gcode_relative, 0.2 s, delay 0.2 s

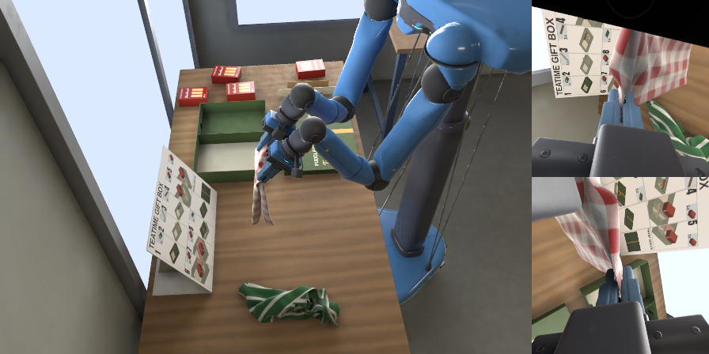R 555 61 318, 57 -3 -82, 79 -23 56, 8. L 581 186 321, 65 -8 -76, -73 20 -65, 7. Base. Camera 740 1135 1397, -12 -66 -75, -97 22 -4

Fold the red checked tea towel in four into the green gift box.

T1 G91 G1 X17.5 Y-39.2 Z-1.1 A-0.5 B0.6 C0.1 S6.1
T2 G91 G1 X17.7 Y-39.4 Z0.6 A-0.4 B1.4 C0.1 S6.3
